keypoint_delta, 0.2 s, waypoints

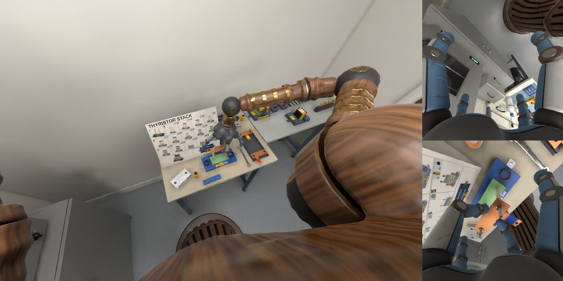R 68 690 439, -7 99 -8, 16 -7 -98, 29, tips 0 -24 177, 115 0 177, 0 24 178, -116 0 177. L -522 337 -185, 0 100 0, 93 0 38, 195, tips 0 110 179, 110 0 179, 0 -110 179, -110 0 179. Base. Head -22 55. Camera 851, 0 82 57, 100 0 0

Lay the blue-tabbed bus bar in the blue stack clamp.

R500526499502498486498501515t500513493i500500500m501481490r500500500 L500500500501500500501500500 B500500500 E500500
